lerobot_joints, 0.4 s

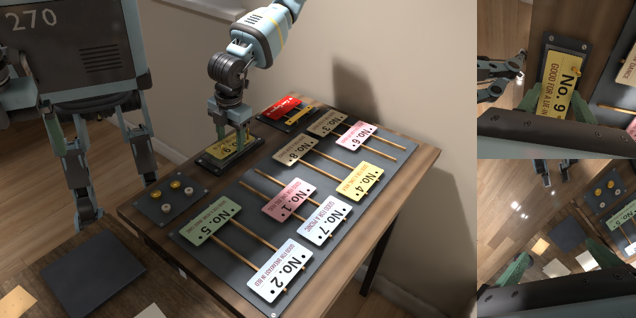R joints 98 27 -82 107 -95 96 -101, 425 -80 255, 0 0 -100, 0 100 0, 110. L joints 39 76 -70 133 47 -69 3, 229 333 33, 0 1 -100, 86 50 0, 57. Torso joints 488. Base. Camera 976 110 627, -73 24 -64, 32 95 -2
{"right_j1.pos": 97.8, "right_j2.pos": 26.6, "right_j3.pos": -81.9, "right_j4.pos": 106.5, "right_j5.pos": -94.5, "right_j6.pos": 96.5, "right_j7.pos": -100.8, "right_grip.pos": 100, "left_j1.pos": 38.8, "left_j2.pos": 76.4, "left_j3.pos": -70.4, "left_j4.pos": 133.2, "left_j5.pos": 47.1, "left_j6.pos": -69.2, "left_j7.pos": 2.7, "left_grip.pos": 52, "t1.pos": 487.5, "forward.pos": 0.0, "left.pos": 0.0, "turn_left.pos": 0.0}

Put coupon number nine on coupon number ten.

{"right_j1.pos": 97.8, "right_j2.pos": 26.6, "right_j3.pos": -81.9, "right_j4.pos": 106.5, "right_j5.pos": -94.5, "right_j6.pos": 96.5, "right_j7.pos": -100.7, "right_grip.pos": 100, "left_j1.pos": 38.4, "left_j2.pos": 76.5, "left_j3.pos": -70.6, "left_j4.pos": 132.9, "left_j5.pos": 46.4, "left_j6.pos": -68.3, "left_j7.pos": 2.8, "left_grip.pos": 46, "t1.pos": 487.4, "forward.pos": 0.0, "left.pos": 0.1, "turn_left.pos": 0.0}
